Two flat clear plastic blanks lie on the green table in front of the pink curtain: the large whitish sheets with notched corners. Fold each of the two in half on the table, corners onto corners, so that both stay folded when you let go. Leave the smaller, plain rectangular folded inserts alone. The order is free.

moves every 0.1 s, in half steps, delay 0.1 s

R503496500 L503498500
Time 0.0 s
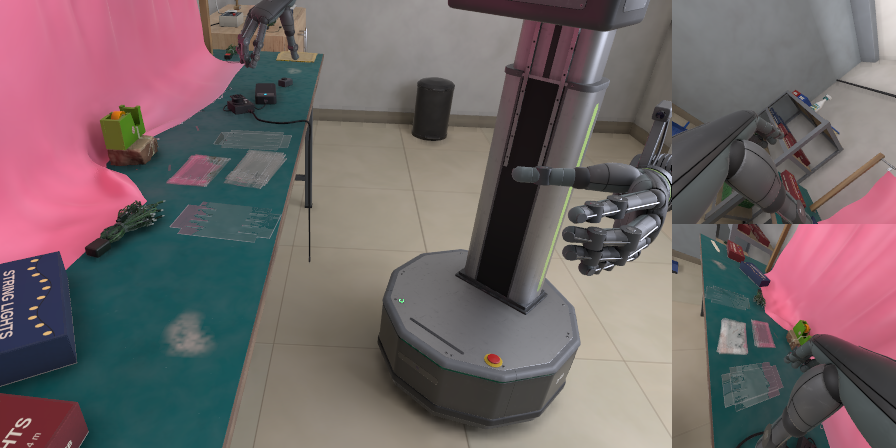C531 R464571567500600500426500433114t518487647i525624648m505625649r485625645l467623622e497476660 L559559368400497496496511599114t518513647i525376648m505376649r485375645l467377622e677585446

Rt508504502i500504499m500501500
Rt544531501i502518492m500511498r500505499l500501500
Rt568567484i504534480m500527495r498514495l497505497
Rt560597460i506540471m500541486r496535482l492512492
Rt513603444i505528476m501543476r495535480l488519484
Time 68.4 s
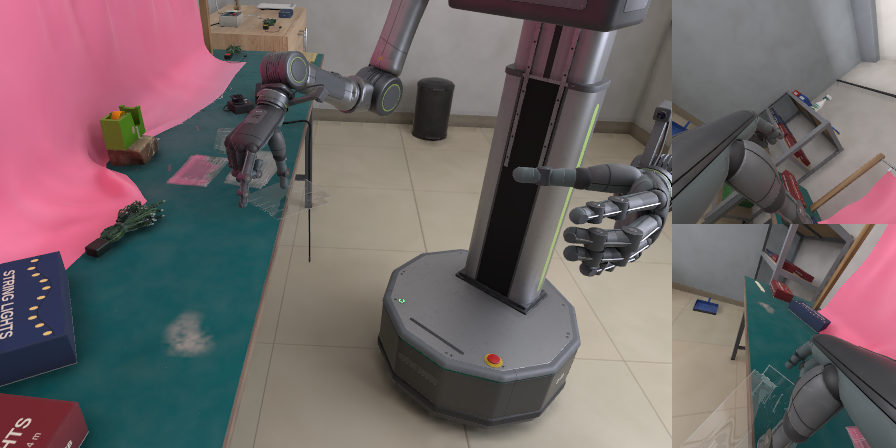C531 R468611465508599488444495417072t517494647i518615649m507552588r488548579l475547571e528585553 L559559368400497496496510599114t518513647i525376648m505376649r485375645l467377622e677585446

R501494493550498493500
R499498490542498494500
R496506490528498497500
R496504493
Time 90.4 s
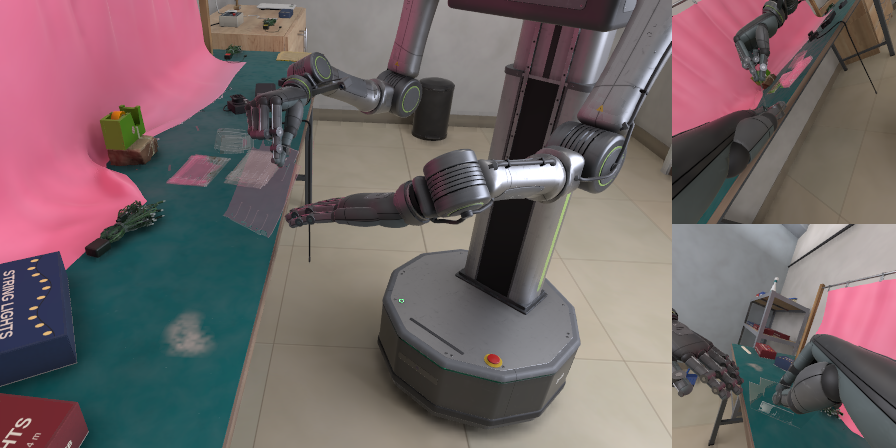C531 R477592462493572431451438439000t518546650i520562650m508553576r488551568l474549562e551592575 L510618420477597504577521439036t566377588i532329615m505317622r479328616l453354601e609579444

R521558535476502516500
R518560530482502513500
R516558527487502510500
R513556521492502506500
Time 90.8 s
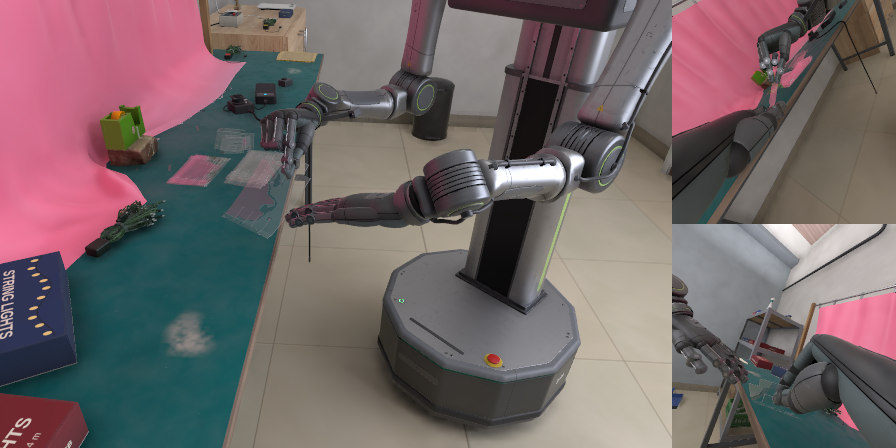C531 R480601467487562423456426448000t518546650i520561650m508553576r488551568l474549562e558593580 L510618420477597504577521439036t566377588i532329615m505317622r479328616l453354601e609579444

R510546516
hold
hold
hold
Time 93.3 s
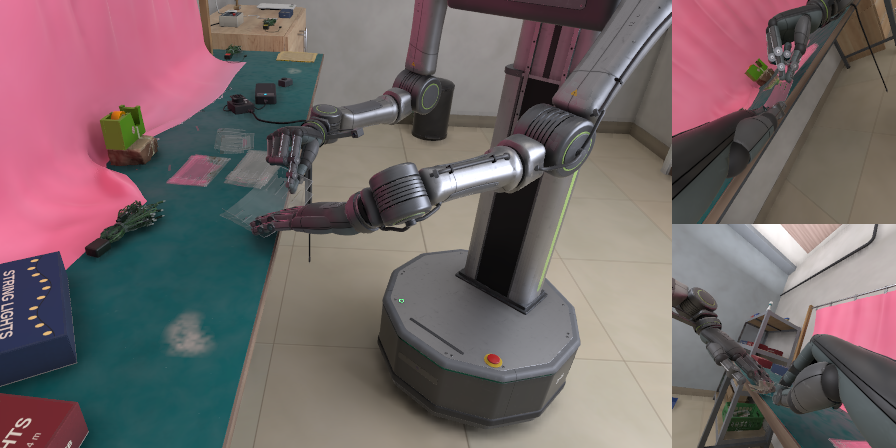C531 R481608469485560421457424451000t518546650i520561650m508553576r488551568l474549562e560593581 L493627428478597504577520439036t566377588i532329615m505317622r479328616l453354601e595573447

L480482506
L480484514
L479494518
L480500520
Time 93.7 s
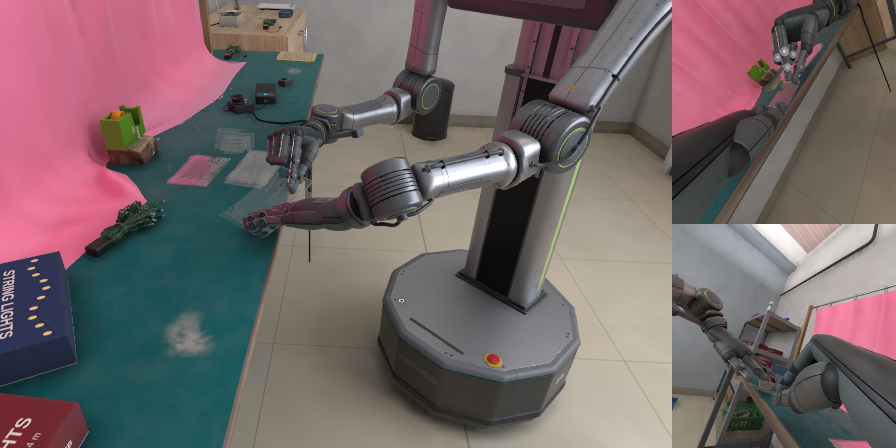C531 R481608469485559421457424451000t518546650i520561650m508553576r488551568l474549562e560593581 L489625429477597504577520439036t566377588i532329615m505317622r479328616l453354601e593571447

L484508516
L491514511
L496518507
L499518504
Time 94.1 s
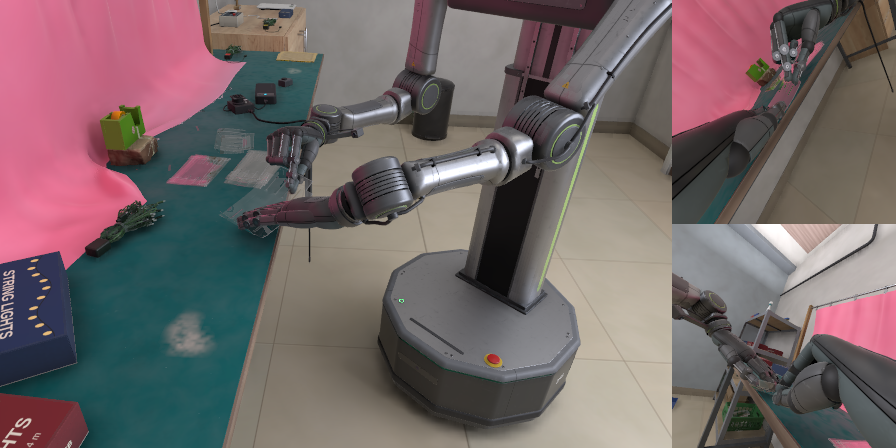C531 R481608469485559421457424451000t518546650i520561650m508553576r488551568l474549562e560593581 L487627431477597504577520439036t566377588i532329615m505317622r479328616l453354601e591570448

L500514503
L501506501
L504490499m500501500
L508474497
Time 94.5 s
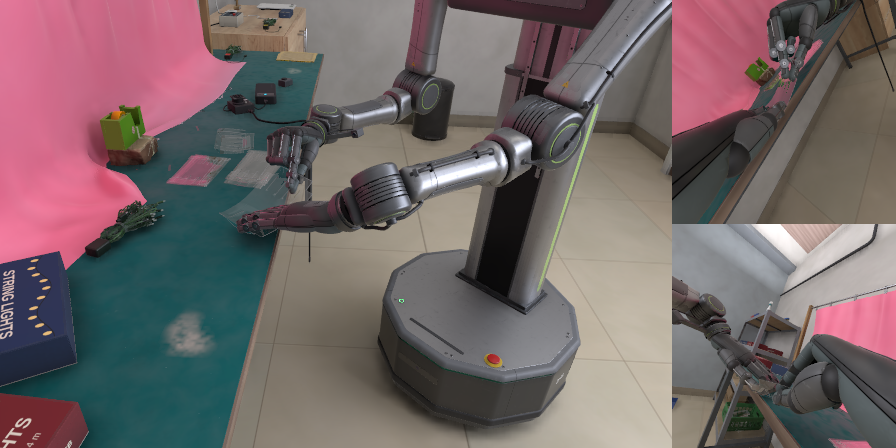C531 R481608469485559421457424451000t518546650i520561650m508553576r488551568l474549562e560593581 L487629432477597504577521439036t566377588i532329615m505317621r479328616l453354601e591570448

L513462493i500501501
L520456489i500501500
L534458477
L551462466
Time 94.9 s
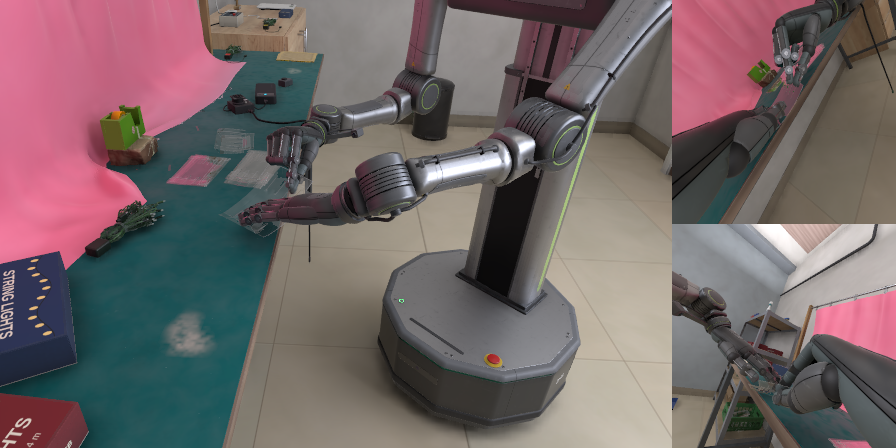C531 R481608469485559421457424451000t518546650i520561650m508553576r488551568l474549562e560593581 L489623430477597504577520439035t566377588i532330615m505318621r479328616l453354601e593572448

L565466455
L575470448
L581470445
L579474446
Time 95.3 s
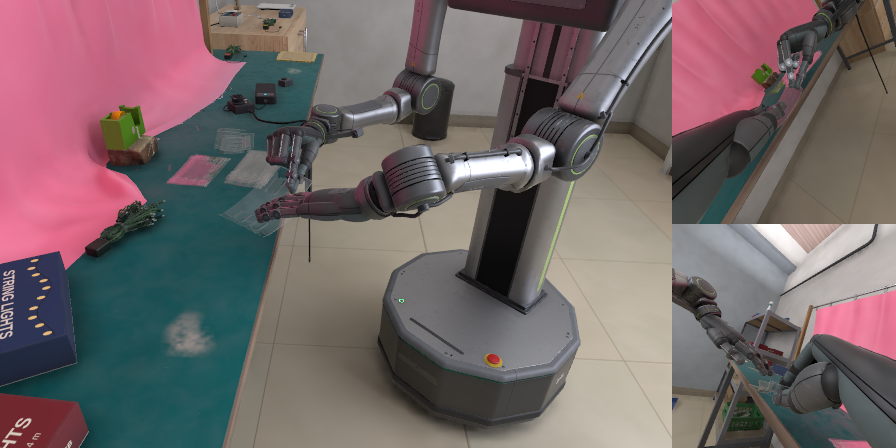C531 R481608469485559421457424451000t518546650i520561650m508553576r488551568l474549562e560593581 L500618423477597503577521439035t566377588i532330615m505318621r479328616l453354601e601575444

L559480461
hold
L514494492
hold
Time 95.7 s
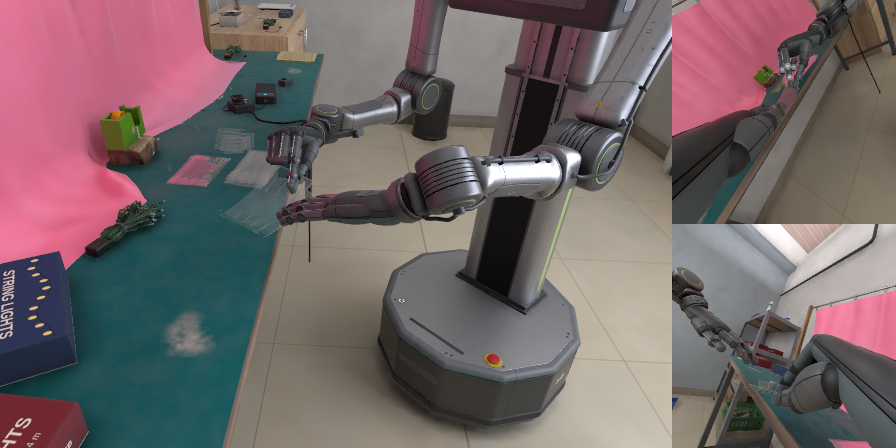C531 R482608469485559421457424451000t518546650i520561650m508553576r488551568l474549562e560593581 L507616418477597504577521439035t566377588i532330615m505318621r479328616l453354601e606577441

hold
hold
R499474493504498496500
R492452486509496492500
R484432479513494487500
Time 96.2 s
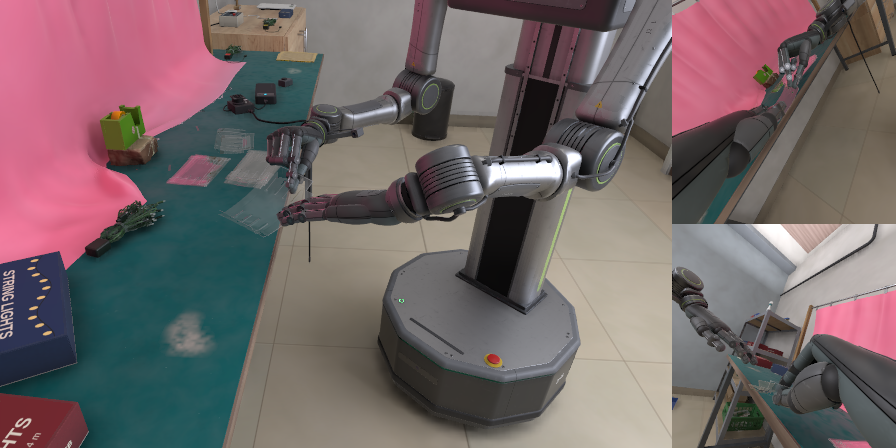C531 R481607469486560421457425450000t518546650i520561650m508553576r488551568l474549562e559593581 L507616418477597504577520439035t566377588i532330615m505318621r479328616l453354601e606577441

R482430479516496484500
R479428476520498483500
R475424474525500480500
R472420472531500477500
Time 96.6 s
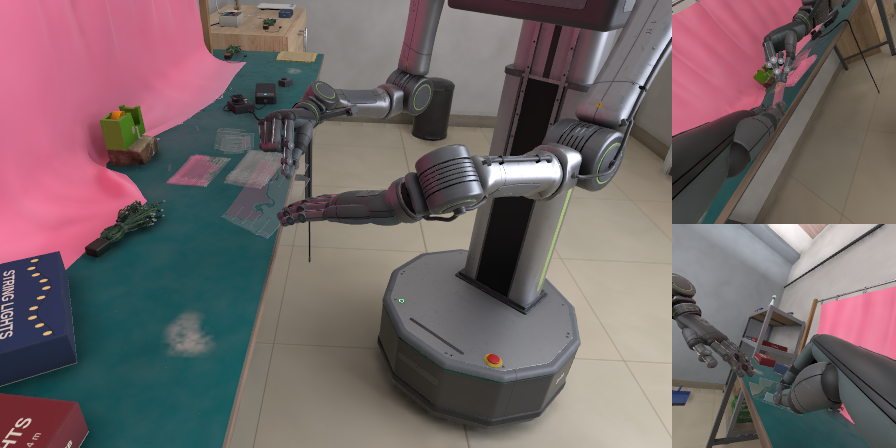C531 R479597465494568427453433443000t518546650i520562650m508553576r488551568l474549562e551592578 L507616417477597504577520439035t566377588i532330615m505318621r479328616l453354601e606577441

R469420472535502473500
R469424474541502470500
R470430479542502469500
R472438483544502470500
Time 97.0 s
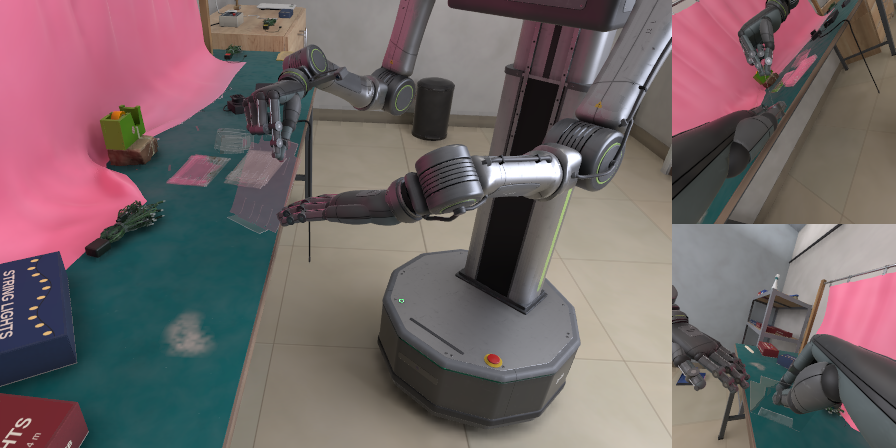C531 R475586461504580441445452431000t518547649i520562650m508553576r488551568l474549562e534589569 L507616418477597504577520439035t566377588i532330615m505318621r479328616l453354601e606577441

R476444484544502470500
R476448484544502470500
R477452483544500470500
R476460482545500469500
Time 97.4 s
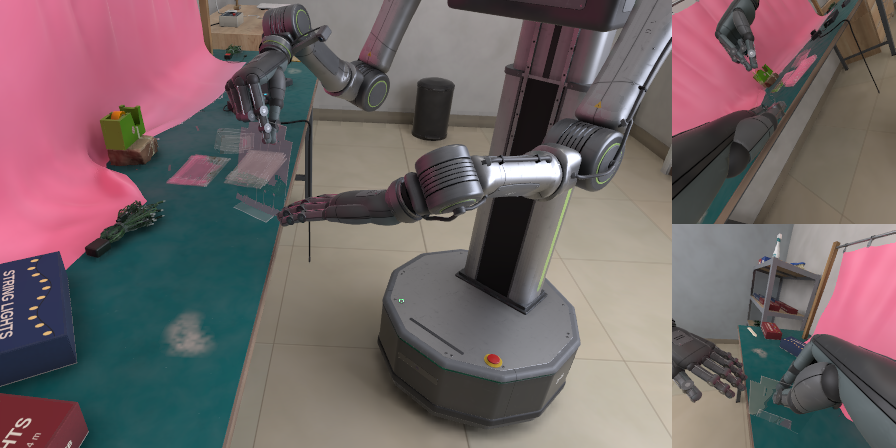C531 R471578459518590460439479424000t518547649i520562650m508553576r488551568l474549562e516581557 L507616418477597504577520439035t566377588i532330615m505318621r479328616l453354601e606577441

R473468479545500469500
R470476476545500469500
R469482474544500470500
R469486472542500469500
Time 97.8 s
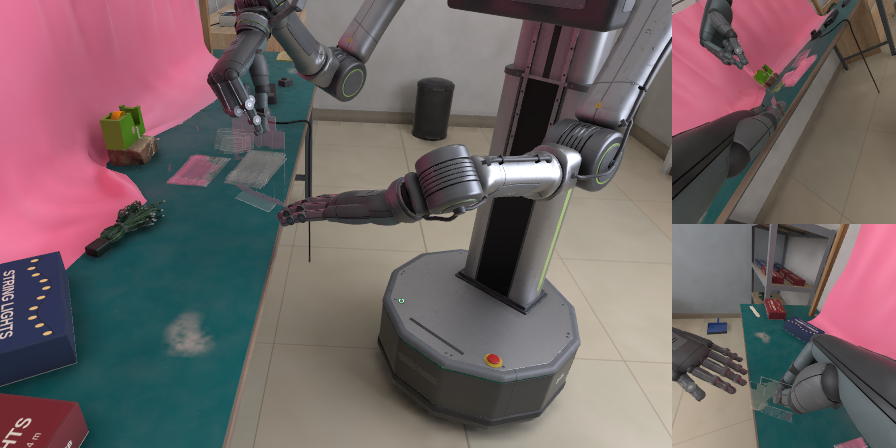C531 R467574457533593482437508422000t518547649i520563650m508553576r488551568l474549562e501570544 L507616418477597504577520439035t566377588i532330615m505318621r479328616l453354601e607577441

R470492470542500469500
R470496470542500469500
R473502470542500472500
R475508469542500472500
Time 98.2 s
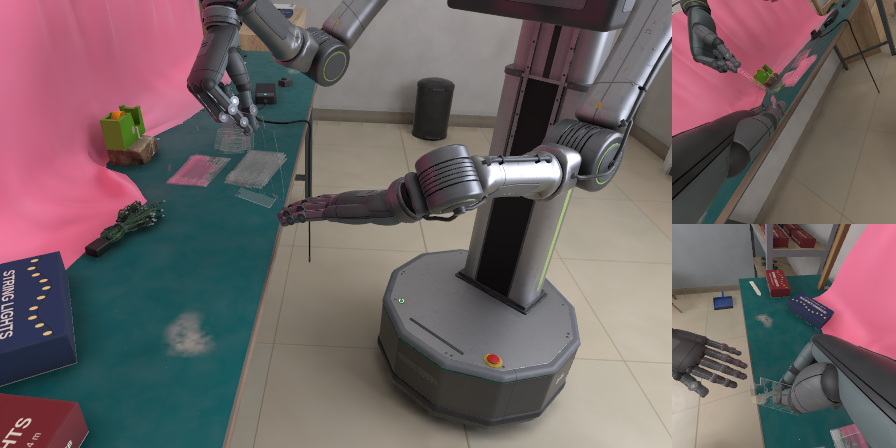C531 R463573453549587503441536427000t518547649i519563650m508553576r488551568l474549562e492556531 L507616418477597504577520439035t566377588i532330615m505318621r479328616l453354601e607577441

R479510470541500473500
R482512470538500473500
R486510477531500480500
hold
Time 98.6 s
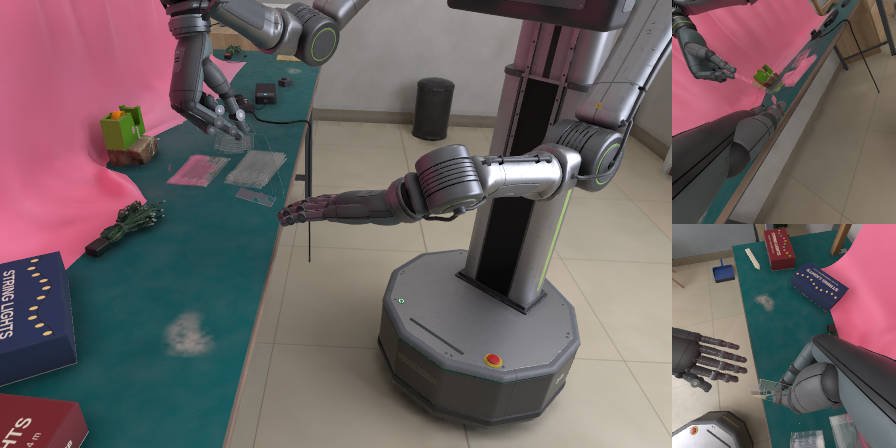C531 R460575449562575521449560438000t518548649i519563650m508553576r488551568l474549562e487542518 L507616417477597504577520439035t566377588i532330615m505318621r479328616l453354601e607577441

R499500496510500496500
hold
hold
hold
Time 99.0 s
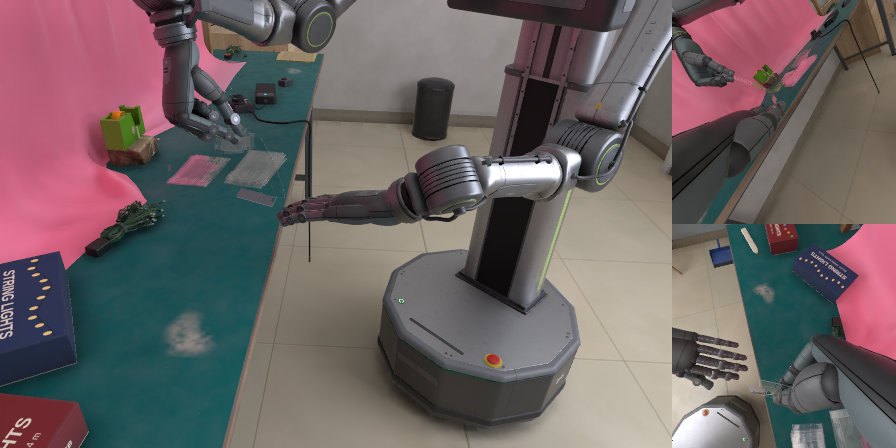C531 R459575448565571526452565442000t518548649i519563650m508553576r488551568l474549562e487539516 L507616418477597504577520439035t566377588i532330615m505318621r479328616l453354601e607577441

hold
R496510490
R489520483
R480526472499500501500
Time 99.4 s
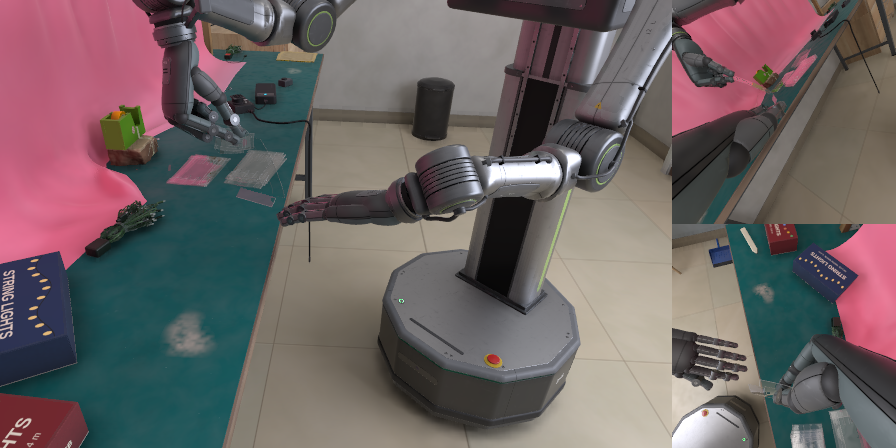C531 R458576447565571526452565442000t518548649i519563650m508553576r488551568l474549562e486538515 L507616418477597504577520439035t566377588i532330615m505318621r479328616l453354601e607577441

R476526465496500504500
R473522459492500506500
R472518458489500508500
R472516458486500511500
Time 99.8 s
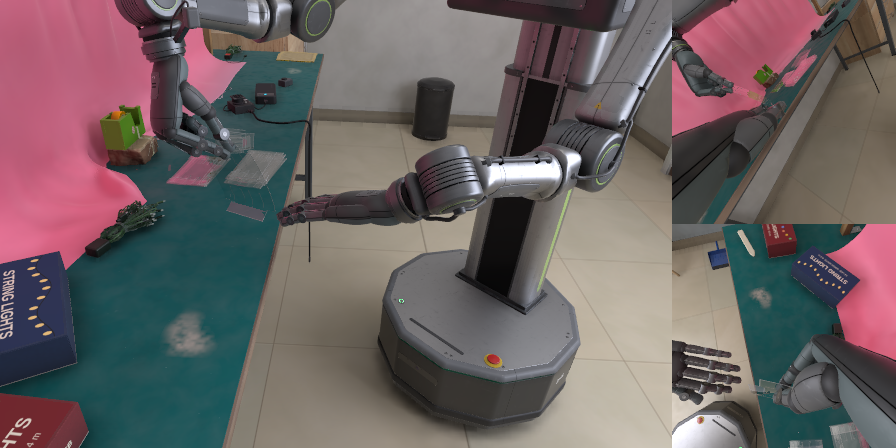C531 R454580441564573524451563440000t518548649i519563650m508553576r488551568l474549562e486531510 L507616417477597504577520439035t566377588i532330615m505318621r479328616l453354601e607577441

R470516459482502516500
R473516462476502518500
R476518467470502521500
R482520473467500524500
